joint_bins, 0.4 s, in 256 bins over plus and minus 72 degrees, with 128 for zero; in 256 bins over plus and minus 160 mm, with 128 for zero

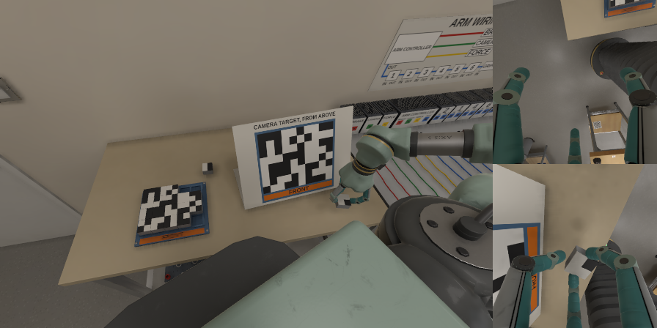R joints 78 101 -111 125 -129 73 43, 224 -494 86, 0 0 -100, -82 58 0, 39, tips 0 -25 145, 26 12 146, -26 12 146. L joints -8 127 15 116 -82 93 -87, 353 382 408, 0 0 -100, 0 -100 0, 142, tips 0 82 147, 71 -41 147, -71 -41 147. Torso joints 489. Base. Head -31 50. Camera 88 -41 671, 55 -33 -77, -52 -86 0

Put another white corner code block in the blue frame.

128 106 132 140 118 141 179 43 128 128 128 128 128 128 128 128 128 128 128 128 128 128 128 128 255 128 128 128 128 128 128 128 128 128 128 128 128 128 128 128
